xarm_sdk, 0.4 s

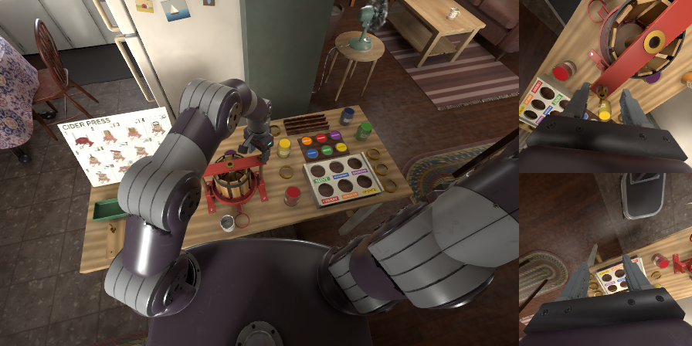R 210 -436 379, 0 1 -100, 0 100 1, 60. L 495 -2 264, 0 0 -100, 69 72 0, 56. Base. Camera 9 -4 967, 50 0 -87, -1 -100 0
right.set_servo_cartesian([209.7, -436.0, 378.8, 179.6, 0.2, -180.0])
right.set_gripper_position(542)
left.set_servo_cartesian([495.3, -2.5, 263.7, 179.7, 0.0, 136.1])
left.set_gripper_position(503)
base.move(0.0, 0.0, 0.0)

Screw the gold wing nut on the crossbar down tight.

right.set_servo_cartesian([209.0, -435.0, 379.4, 179.7, 0.2, -180.0])
left.set_servo_cartesian([516.3, 37.3, 264.4, 179.8, 0.1, 147.5])
